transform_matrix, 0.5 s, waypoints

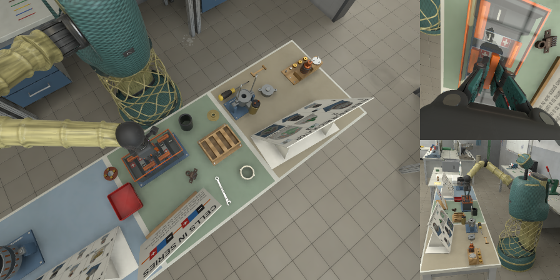R 686 -210 134, 0 0 -100, 100 -8 0, 13. Base. Camera 1000 -151 960, -23 20 -95, 64 77 1
matrix: 0.079 0.997 -0.002 0.686 0.997 -0.079 -0.002 -0.210 -0.002 -0.002 -1.000 0.134; gripper: 0.013
base: 0.000 0.000 0.000

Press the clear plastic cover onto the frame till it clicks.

matrix: 0.080 0.997 0.002 0.685 0.997 -0.080 0.000 -0.210 0.000 0.002 -1.000 0.122; gripper: 0.000
